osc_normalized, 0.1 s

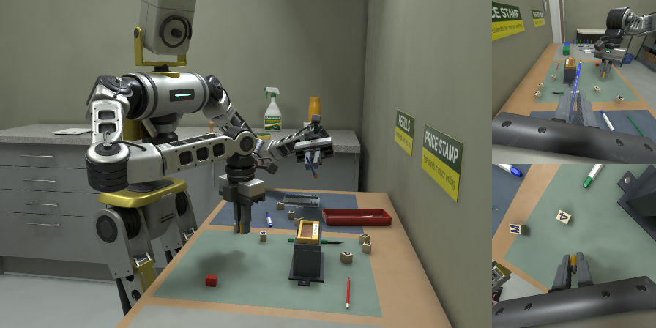R 398 -169 905, 0 8 -100, 94 -33 -3, 11. L 466 111 1013, 26 -93 -27, -96 -21 -20, 13. Base. Camera 885 -1071 1262, -46 87 -20, 88 47 0

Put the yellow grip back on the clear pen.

[0.039, 0.087, 0.087, 0.106, -0.007, -0.001, 1.00, 0.000, 0.000, 0.000, 0.000, 0.000, 0.000, 1.00, 0.000, 0.000, 0.000]
